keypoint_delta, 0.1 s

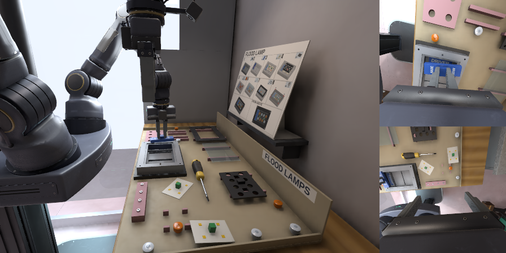R -80 48 390, 0 100 0, 15 0 -99, 110. L -111 274 745, 0 100 0, 96 0 28, 15. Base. Camera 365, 1 30 95, 100 -2 0

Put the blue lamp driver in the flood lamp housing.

R500500500 L492513500496501495504500504 B500500500
